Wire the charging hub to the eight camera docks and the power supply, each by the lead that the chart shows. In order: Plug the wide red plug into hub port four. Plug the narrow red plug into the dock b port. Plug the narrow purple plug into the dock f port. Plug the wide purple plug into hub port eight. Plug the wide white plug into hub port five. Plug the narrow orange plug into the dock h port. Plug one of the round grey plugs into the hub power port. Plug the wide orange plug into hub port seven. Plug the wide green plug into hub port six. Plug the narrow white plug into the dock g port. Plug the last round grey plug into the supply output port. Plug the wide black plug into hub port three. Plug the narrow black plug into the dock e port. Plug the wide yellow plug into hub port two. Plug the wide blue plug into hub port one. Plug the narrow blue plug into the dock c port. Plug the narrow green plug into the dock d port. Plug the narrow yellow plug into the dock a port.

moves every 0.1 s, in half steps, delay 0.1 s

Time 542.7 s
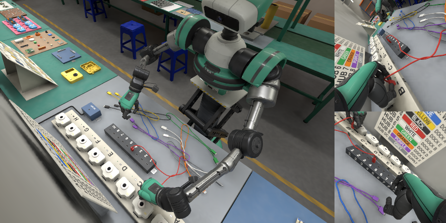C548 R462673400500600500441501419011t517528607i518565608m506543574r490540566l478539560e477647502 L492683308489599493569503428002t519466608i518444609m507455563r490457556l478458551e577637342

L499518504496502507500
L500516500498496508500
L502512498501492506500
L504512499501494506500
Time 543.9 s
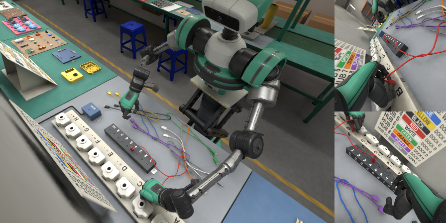C548 R462673400500600500441500419011t517528607i518565608m506543574r490540566l478539560e477647502 L492687309480598492567507426002t519466607i518443609m507455563r490457556l478458551e580640343

L502518500499500504500
L502524500496502507500
L504530501
L502532500
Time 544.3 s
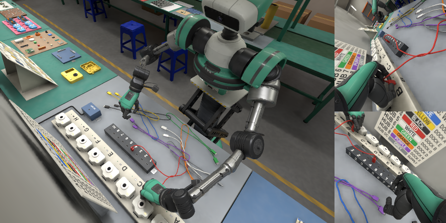C548 R462673400500600500441500419011t517528607i518565608m506543574r490540566l478539560e477647502 L491687308477597491566508425002t519466607i518443609m507455562r490457556l478458551e581641343

L502528500
L502528500
hold
hold
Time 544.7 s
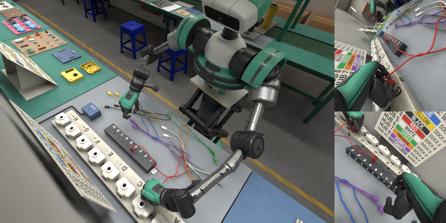C548 R462673401500600500441500419011t517528607i518565608m506543574r490540566l478539560e477647502 L491688309476596490566509425002t518466606i518443609m507455562r490457556l478458551e581642343

R498514498 L502522500500500498500t502477486
R498530498 L502516500t501483491i503516489m500501503r500501502l500501501
R498550498500502500500 L502510500t500496498i501502496m500502507r500501504l501502505
R498560498 L500504500500502500500t499506501i499491499m499500508r500503507l501503506
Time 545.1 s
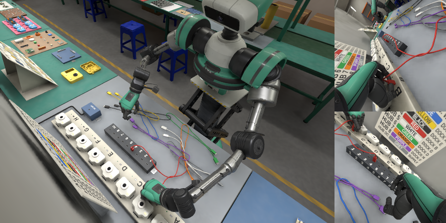C548 R462676401500600500441500419011t517528607i518565608m506543574r490540566l478539560e478649503 L491688309476597490566508425002t519466606i519443609m507456564r490457557l478459552e582642343

R500556498 L500500500t499508502i498490500m499499508r500502507l501502506
R500542500 L500496500t499509503i498490501m500499508r500501505
R502522502 L498492500t499503499i499496500m500500504r500500502
R502508502 L495488497i500500499r500500502l500500501
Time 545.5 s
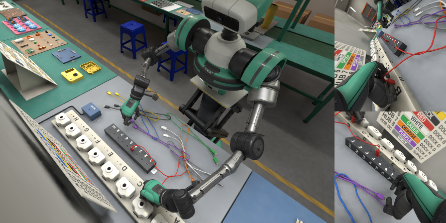C548 R462686400500600500441500420011t517528607i518565608m506543574r490540566l478539560e480651504 L491688308476597490565508425014t518473608i517433608m506456574r490460564l479461558e582642343

L489478494t500499499i500501500m500501499
L488462489i500501500
L490440492500500502500
R500500500 L494426501499504504500
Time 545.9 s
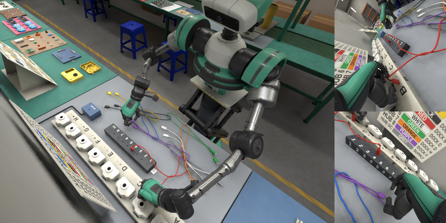C548 R462687400500600500440500420011t517528607i518565608m506543574r490540566l478539560e481651505 L490684307476597490565508425014t517473607i517432608m506457575r490460566l479461559e580639342

L500426518496514507500
L506436540495524513500e526502491
L511452564491536521500
L518466579489544524500
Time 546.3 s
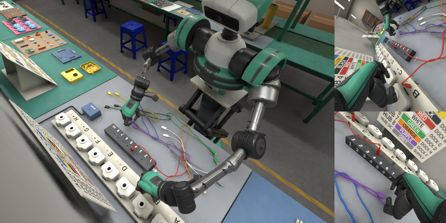C548 R462687400500600500440500420011t517528607i518565608m506543574r490540566l478539560e481651505 L489670310470595490558510419014t517473607i517433608m506457574r490460566l479461559e582637341

L519474586488546526500
L519476586490546527500
L519476586490548529500
L518476588488550528500
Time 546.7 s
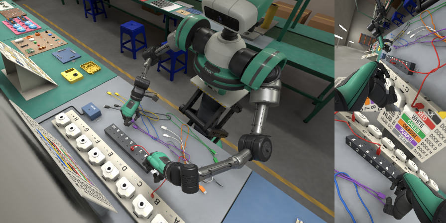C548 R462687400500600500440500420011t517528607i518565608m506543574r490540566l478539560e481651505 L491663327451587495529511405014t517473607i517433608m506457574r490460566l479461559e590643342

L519476586488548526500
L516478579491542525500
L512484560494532519500
L508490541497522512500
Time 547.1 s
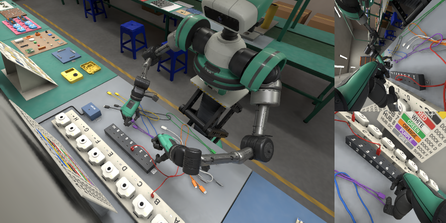C548 R462687400500600500440500420011t517528607i518565608m506543574r490540566l478539560e481651505 L495657346435575507494504400014t517473607i517433608m506457574r490460566l479461559e595648344

L504496519499512506500
hold
hold
hold
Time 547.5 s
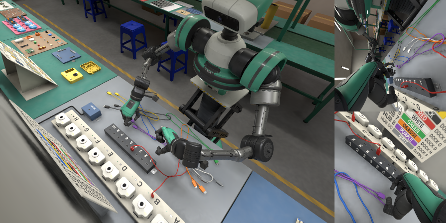C548 R462687400500600500440500420011t517528607i518565608m506543574r490540566l478539560e481651505 L495656350432573511486502401014t517473607i517433608m506457574r490460566l479461559e595649345

hold
R500512500
R500526502500498502500
R500538502
R500540502500496500500
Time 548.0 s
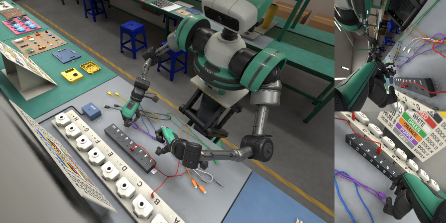C548 R462689400500600500441500419011t517528607i518565608m506543574r490540566l478539560e481651505 L495656350433573511486503401014t517473607i517433608m506457574r490460566l479461559e595649345

R500536500500498500500
R500526500
R500518500
R500514502
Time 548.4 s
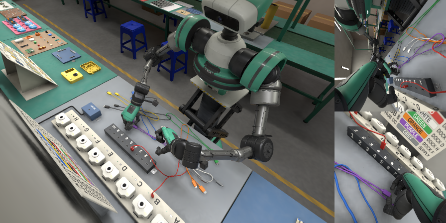C548 R462696400500600500442500419011t517528607i518565608m506543574r490540566l478539560e483653505 L495656350433573511486503401014t517473607i517433608m506457574r490460566l479461559e595649345

hold
R500510502
hold
Ri500501500
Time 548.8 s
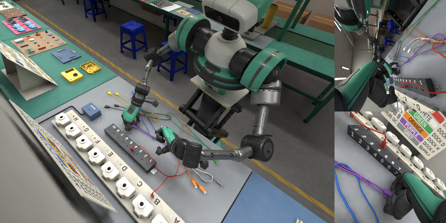C548 R462697401499600500442499419011t517529605i518565608m506543574r490540566l478539560e483653506 L496656350432573511486503401014t517473607i517433608m506457574r490460566l479461559e595649345

Rt500500502
Rt500499501i500495500
Ri500495500
Ri500495500
Ri500495500
Ri500495500
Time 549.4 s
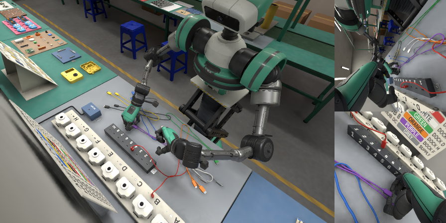C548 R462697401499600500442500419009t517528605i518561608m506543574r490540566l478539560e483653506 L496656350432573511486503401014t517473607i517433608m506457574r490460566l479461559e595649345

Ri500495500
Ri500495500
Ri500495500
Ri500495500
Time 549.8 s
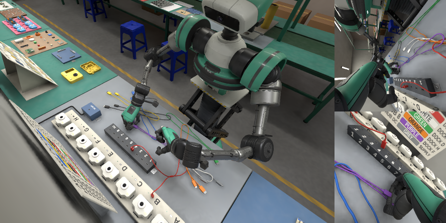C548 R462697401499600500442499419006t517528605i519555608m507543574r490540566l478539560e483653506 L496656350432573511486503401014t517473607i517433608m506457574r490460566l479461559e595649345

Rt500501501i500499499
Rt501504500i501497498m500500498r500501498l501500499
Rt501506499i501495497m500500497r500500497l501500497
Rt500506499i501494497m500500497r500500497
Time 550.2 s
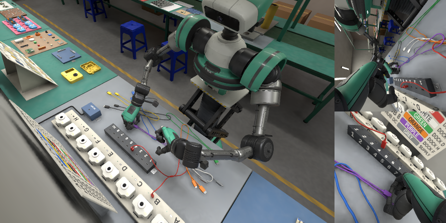C548 R462697401499600500442499419004t517530606i519554608m507543573r490540565l479539559e483653506 L496656350432573511486502401014t517473607i517433608m506457574r490460566l479461559e595649345

Rt500506498i501492496m500500497r500500497l501500497
Rm500500497r500500497
Rt501506497i502490495m500500497r500500497l500500498
hold
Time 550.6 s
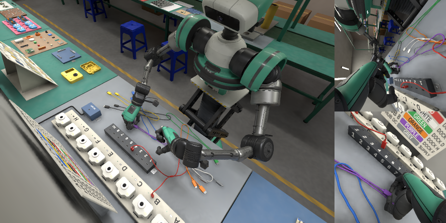C548 R462697401499600500442499418002t517532607i519555609m507543568r490540560l479539555e483653506 L496656350432573511486502401014t517473607i517433608m506457574r490460566l479461559e595649345

Rm500500497r500501497l500500498
R497508497t501511494i503485491m500500497l500501498
R497502497t502517490i504480486
R499486494499498496500t502518489i504479485m500501498r500501499l500501499
R506464491496496491500t502519489m500501498r500501499l500501499
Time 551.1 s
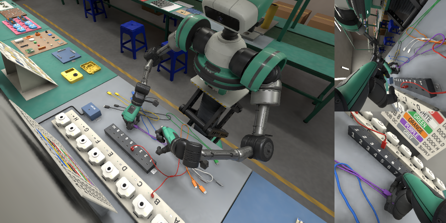C548 R462697401499600500442500418002t517532607i519555610m507543565r490541558l479540553e483653506 L496656350432573511486502401014t517473607i517433608m506457574r490460566l479461559e595649345

R518446481492490480500l500501499
R533436472488484469500m500501499r499501499l500501499
R545442461484478460500t502519488i504478484r499501499
R556454450481476453500
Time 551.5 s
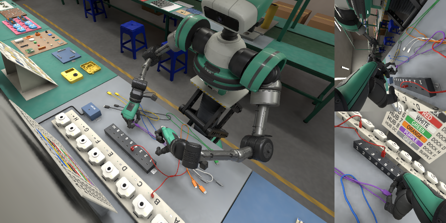C548 R466688397512599496447503415002t517533608i519555610m507545563r490542557l478541552e481651504 L495656350433573511486503401014t517473607i517433608m506457574r490460566l479461559e595649345

R560468447480476451500 L498498508
R561474445480476451500 L498494520
R562478448482476451500 L496488546
R565476444482476451500 L494482574
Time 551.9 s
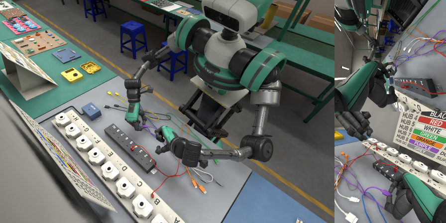C548 R478680387544589488464506407002t517533608i519555611m507545563r490542556l478542551e481653497 L495656351433573511486503401014t517473607i517433608m506457574r490460566l479461559e595649345

R563476446481476453500 L495484589
R560478449481476455500 L498492587500500498500
R548484459486482462500 L500510566
R535488471489488473500 L504528540
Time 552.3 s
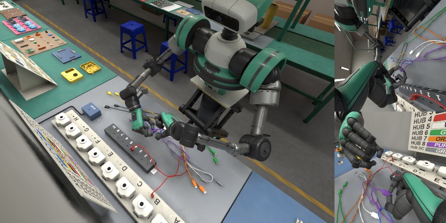C548 R493674375575565489484502401002t517533608i519555611m507545563r490542556l478542551e485659482 L494653369433574511486502401014t517473607i517433608m506457574r490460566l479461559e594653348

R518492483495494485500 L507534516
L507528506
R502498498498500500500 L504516501
L502508500
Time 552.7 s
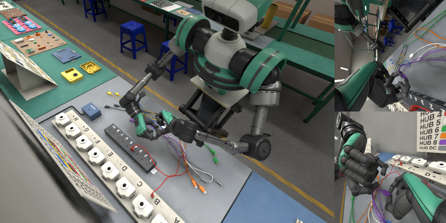C548 R497673372581558490488500401002t517533608i519555611m507545563r490542556l478542551e487660479 L495659372433573511486503401014t517473607i517433608m506457574r490460566l479461559e597655350

hold
hold
hold
hold
hold
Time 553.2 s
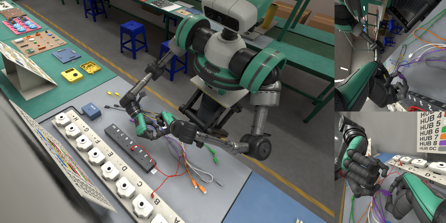C548 R497673372581558490488499401002t517533608i519555611m507545563r490542556l478542551e487660480 L496660372433573511486503401014t517473607i517433608m506457574r490460566l479461559e597655350

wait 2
L502508502500496502500
L503518507499492506500
L508530512496488507500
L509536514496486509500
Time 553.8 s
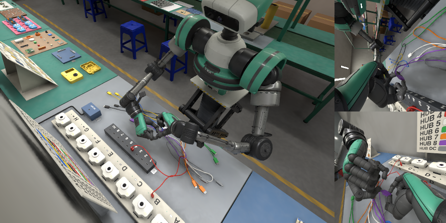C548 R497673372581558490488499401002t517533608i519555611m507545563r490542556l478542551e487660480 L496663373431572507491502400014t517473607i517433608m506457574r490460566l479461559e601657351

L506536511496490507500
L501530506499494504500
L498522502
Ri505478482r500501499 L498518502500498500500
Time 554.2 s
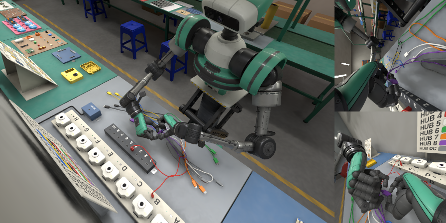C548 R497673372581558490488499401002t517533608i519555611m507545563r490542556l478542551e487660480 L497669375428569503496500400014t517473607i517433608m506457574r490460566l479461559e606659354

hold
hold
L500500500
L500500500
hold
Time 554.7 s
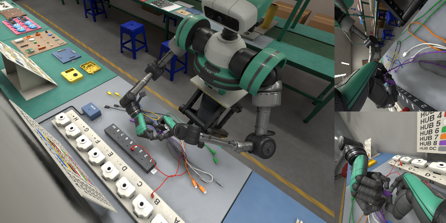C548 R497673372581558490488499401002t517533608i518555611m507545563r490543556l478542551e487660480 L496670375428569502497500400014t517473607i517433608m506457574r490460566l479461559e606660355

Lt500499500i500502500
Lt500496500i500505500
hold
Lt500496500i500505500
Li500505500
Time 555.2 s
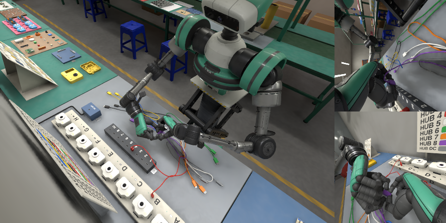C548 R497673372581558490488499401002t517533608i518555611m507545563r490543556l478542551e487660480 L496670375428569502497500400007t517469607i518438608m506457574r490460566l479461559e606660355

Lt500498500i500505500
Lt500503500i500505500
Li501505500
Li500503500
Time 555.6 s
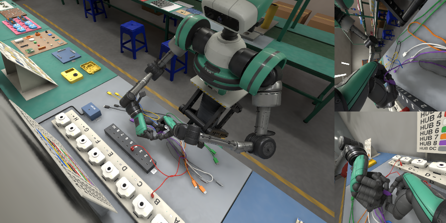C548 R497673372581558490488499401002t517533608i518555611m507545563r490543556l478542551e487660480 L496670375428569502497500400005t517470607i518442608m506457574r490460566l479461559e606660355

Lt501492497i501506496m500500499r500500499
Lt502483492i503512491m500500497r500500497l501499498
Lt503478488i504518486m500500497
Lm500500497r500500497l501500497
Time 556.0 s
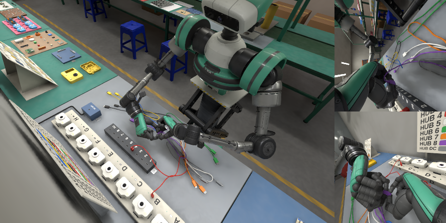C548 R497673372581558490488499401002t516533608i518555611m507545563r490543556l478542551e487660479 L496670375428569502497500400002t517467606i518444608m506457572r490460564l479460558e606660355

Lt503479488i505521485m500500497r500500497l500500498
Lm500500497r500500497l500500498
Li505521484m500500497r500500497l500500498
hold
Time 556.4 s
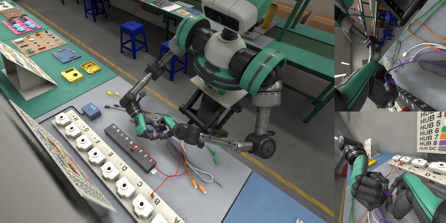C548 R497673372581558490488499401002t516533608i518555611m507545563r490543556l478542551e487660480 L496670375428569502497500400001t518466606i518443609m506457568r490460560l479461555e606660355

Lm500500497r500499497l500499498
Rt504516491i505480485
Rt502507497i502491495 Lm500500497r500499498l500499498
Rt500499500i500501500
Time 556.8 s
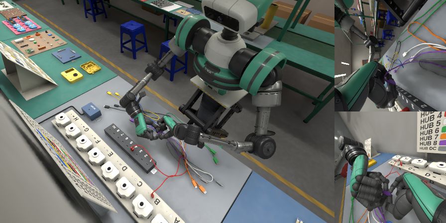C548 R497673372581558490488499401002t516533608i518555611m507545563r490543556l478542551e487660479 L496670375428569502497500400001t518466607i518443609m506457565r490459558l479460553e606660355

Lm500499498r499499499l500499499
Rt500498500i499502500
R500500500t500497500i500502500
Rt500495500i499505499m500500501r500500501 Lt502480487i505522483m500499500r500499499
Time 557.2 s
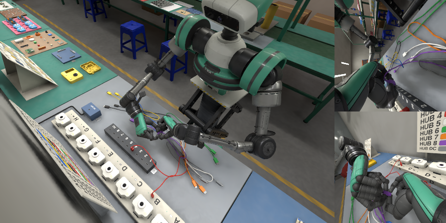C548 R497673372581558490488499401005t516531608i518557611m507545563r490543556l478542551e487660479 L496670375428569502497500400002t518466606i518443609m506456563r490458557l478459552e606660355

Rt500492500i499511498m500499505r500499502l500500503
Rt500496499i499508498m500498507r500498506l501498505
Rt501500499i500504498m500499507r500499504l500499503
Rt501504499m500500505r500497504l501498504
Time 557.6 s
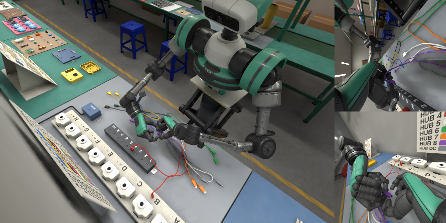C548 R497673372581558490488499401015t516525607i517567609m507543570r490541561l478540555e487660479 L496670375428569502497500400002t518466606i519443609m506455563r490458556l478458551e606660355

Ri500499499m500500504r500498504
Rl501499503
hold
R496498501r500501501l500500501
R485494501r500501501l500500501
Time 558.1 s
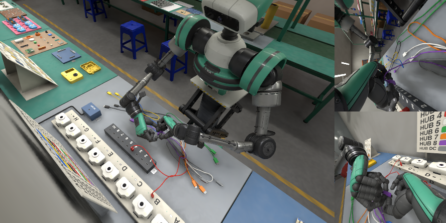C548 R497673372581558490488499401012t517528606i517566608m507543574r490539565l479539559e487660479 L496670375428569502497500400002t518466606i519443609m506455563r490458556l478458551e606660355

R473486502r500501501 L500496500
R462464504 L500480500
R454444505 L500456500
R454436505 L500444500
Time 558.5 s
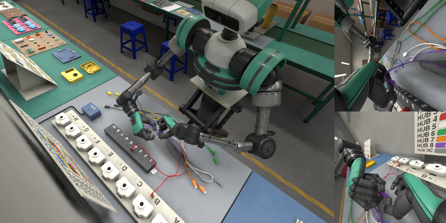C548 R492670372581558490488499401012t517528606i517566608m507543574r490540566l479539560e485658479 L496669375428569502497500400002t518466606i519443609m506455563r490458556l478458551e606659354

R462446504 L502446500
R479466504 L502462500
R492484500
L500496500
